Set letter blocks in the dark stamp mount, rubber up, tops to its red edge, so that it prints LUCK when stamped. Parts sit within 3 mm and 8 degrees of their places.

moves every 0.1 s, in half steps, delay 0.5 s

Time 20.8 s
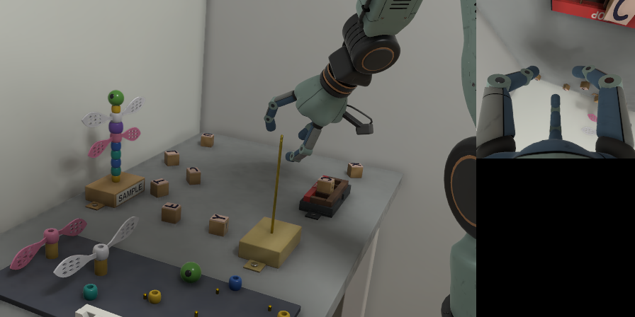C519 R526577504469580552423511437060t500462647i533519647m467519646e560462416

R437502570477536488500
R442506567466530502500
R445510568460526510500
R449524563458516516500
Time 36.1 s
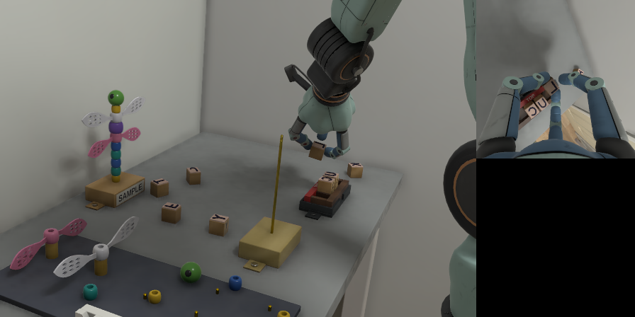C519 R547578497512579560597478509021t500481646i512507643m481511646e562461409

R502504499
hold
hold
R502502499499498498500
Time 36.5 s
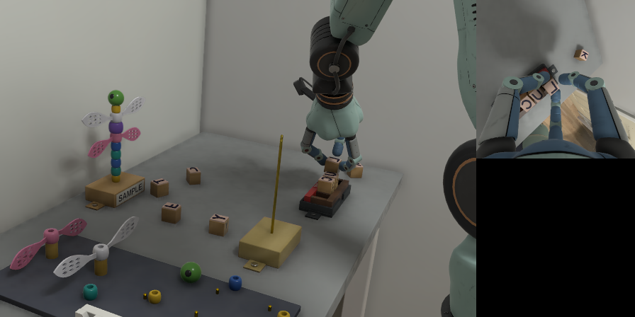C519 R552585495521586546597475502021t500481646i512507643m481511646e559462416

R503504498500496496500
R503508498500496496500
R502512499
R500512500499498498500
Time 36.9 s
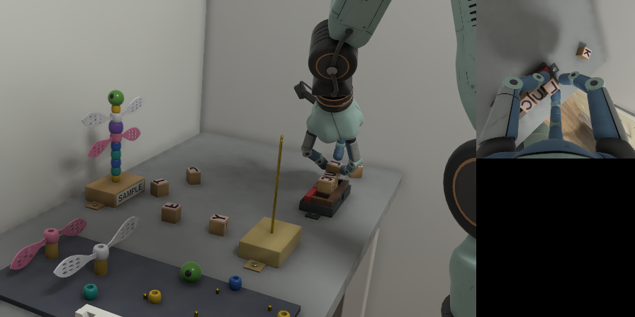C519 R552585495521586546597475502021t500481646i512507643m481511646e558463416

R500510500
R500508500t500504498m506493496
R500510500
R500510500
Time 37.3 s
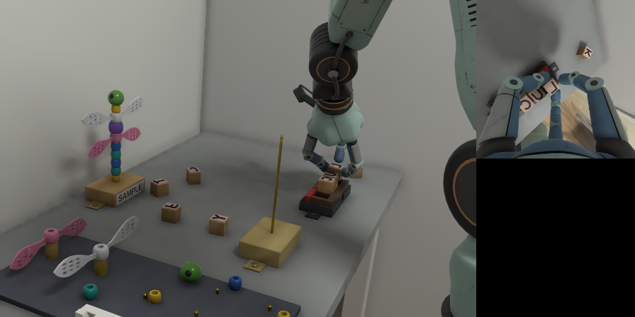C519 R553587495522586546596473505021t500481646i512507643m481511646e558463417

R502508499
R502506499t500505499m503492498
hold
hold
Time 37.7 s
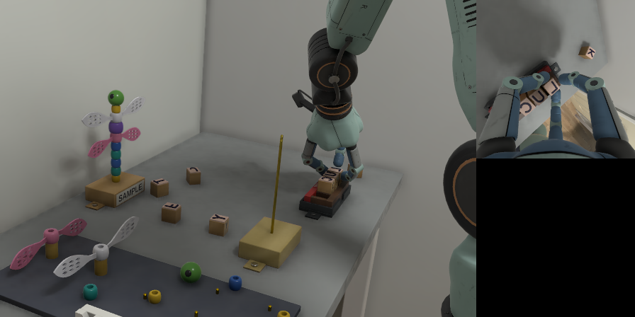C519 R552589495522586546596472505021t500480646i512507643m482511645e557464419

Rt500503499m501496499
Rt500500499m501500500
R503504501t500498500i502501500m498501500
R503502501t500496500i504502500m496502500
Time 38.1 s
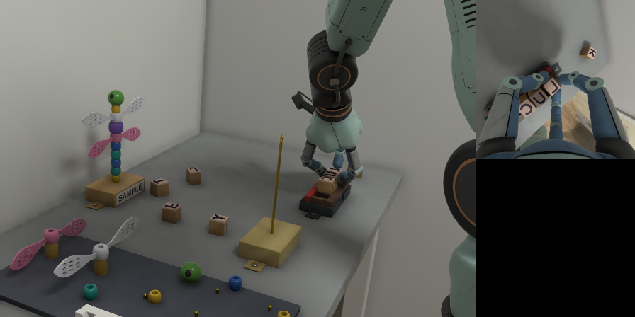C519 R552589495522586546596472505020t500480646i512507643m483512645e557464419

R503500501t500488501i512507502m489505501
R502496499t500480500i517510502m484507501
R499492498503500501500t500479500i515509502m489505501
R500488500505500504500t500482500i510506502m494502501
R505474504511502510500t500498500i505503501
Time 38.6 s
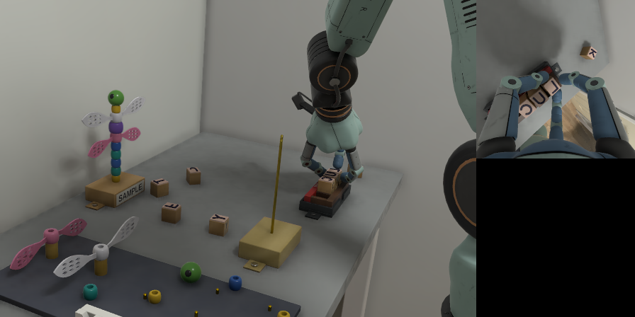C519 R552589495522586546596472506024t500478646i514508643m482513645e557464419

R510464508516502516500t500505501
R514474515514506524500m499500500
R518490522509508530500
R519496528501510532500
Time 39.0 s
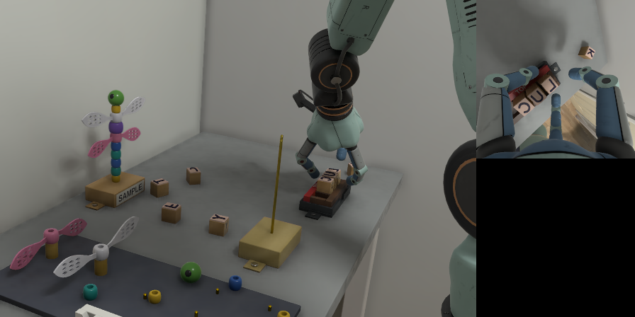C519 R553588495521586547596473505062t500456646i531518646m468519646e558463418

R521498527497512534500
R522498529497514537500
R522498529494512536500
R520498530487510536500
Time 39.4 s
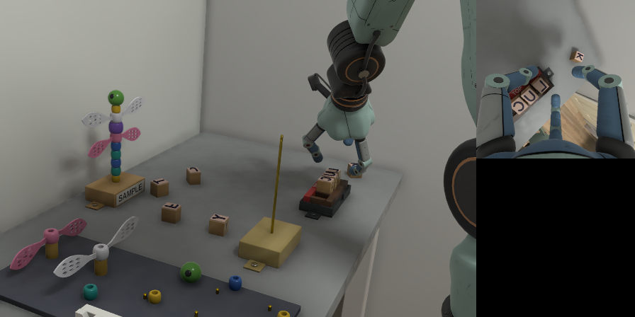C519 R555582499509583555600490499061t500461647i533519646m467519647e562461412

R520498530480510533500
R520498530469510523500
R520500530462508514500
R519502528457506498500
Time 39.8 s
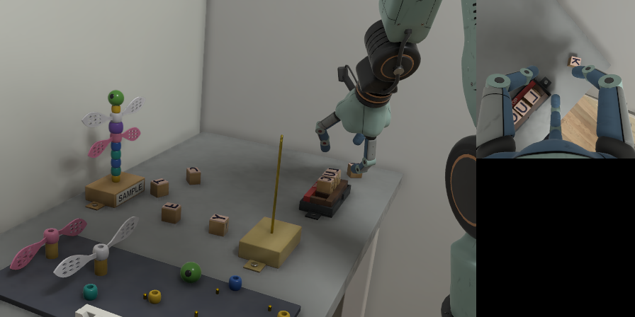C519 R559582505490585552598518489061t500461647i533519646m467519647e563462417

R517502529453506484500
R515512526459506474500
R512526521467506468500
R507528515478504476500
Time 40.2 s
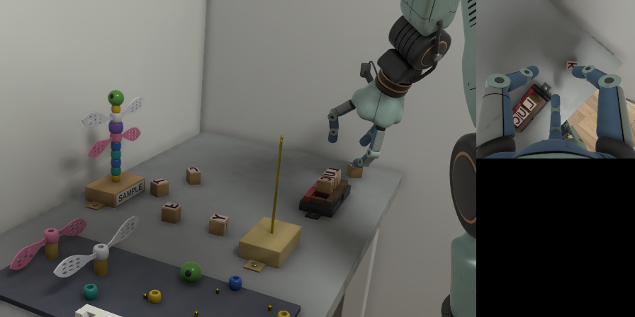C519 R563582511477591535592532476061t500461647i533519646m467519647e566464427

R502522508489502486500
R501512502496502493500
R500504500499500498500
hold
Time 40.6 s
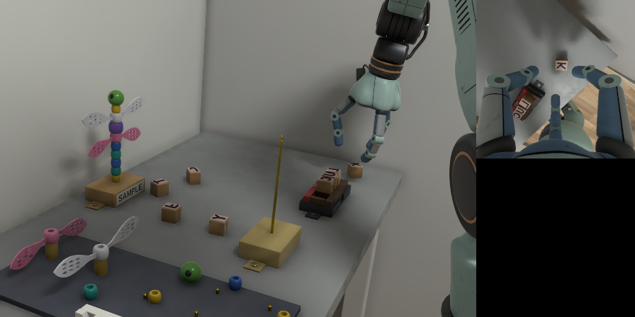C519 R567585516493600506594508466061t500461647i533519646m467519647e565471442

hold
hold
hold
hold
